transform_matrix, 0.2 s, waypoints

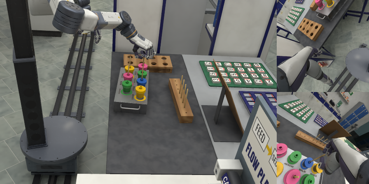R 445 -431 233, 5 -7 -100, 91 -41 8, 6, tips 18 32 106, 18 63 108, 6 43 74, -10 40 66, -22 39 60. L 267 83 130, -23 18 -96, -78 55 29, 96, tips 15 12 123, 21 -106 124, 4 -106 125, -13 -107 122, -28 -104 102. Base. Camera -28 -1654 953, 29 77 -57, 95 -30 7
right matrix: 0.414 0.909 0.054 0.445 0.909 -0.410 -0.074 -0.431 -0.045 0.080 -0.996 0.233; gripper: 0.006; thumb: 0.018 0.032 0.106; index: 0.018 0.063 0.108; middle: 0.006 0.043 0.074; ring: -0.010 0.040 0.066; little: -0.022 0.039 0.060
left matrix: -0.575 -0.784 -0.233 0.267 -0.818 0.547 0.178 0.083 -0.012 0.293 -0.956 0.130; gripper: 0.096; thumb: 0.015 0.012 0.123; index: 0.021 -0.106 0.124; middle: 0.004 -0.106 0.125; ring: -0.013 -0.107 0.122; little: -0.028 -0.104 0.102
base: 0.000 0.000 0.000

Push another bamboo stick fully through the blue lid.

right matrix: 0.414 0.909 0.055 0.445 0.909 -0.410 -0.074 -0.431 -0.045 0.081 -0.996 0.234; gripper: 0.000; thumb: 0.018 0.037 0.106; index: 0.019 0.054 0.108; middle: 0.006 0.043 0.075; little: -0.021 0.039 0.060
left matrix: -0.572 -0.789 -0.224 0.267 -0.820 0.545 0.174 0.083 -0.015 0.283 -0.959 0.129
